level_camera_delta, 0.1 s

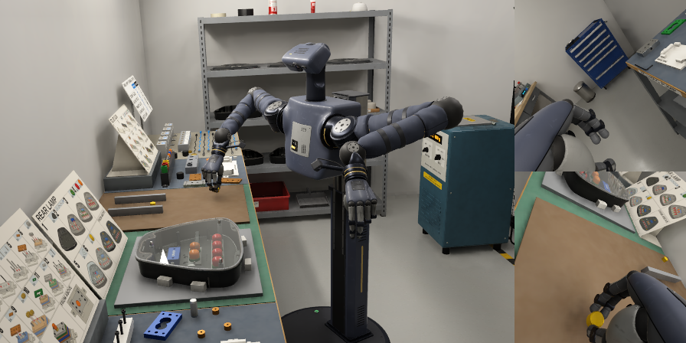R -198 682 2042, 0 100 0, -42 0 -91, 14, tips 15 33 124, 24 62 126, 6 61 125, -10 40 60, -21 40 54. L 232 551 1244, 0 98 -19, 2 19 98, 27, tips 15 -26 124, 23 -68 126, 6 -67 126, -10 -40 66, -21 -39 60. Base. Camera 734, -1 29 96, 100 4 0

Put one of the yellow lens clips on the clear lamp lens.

R488483465500500500486t502516495i498490497m500493497r500501497l500500498 L500500500500500500501t500501500i500500500m500500500r500500500l501500500 B500500500
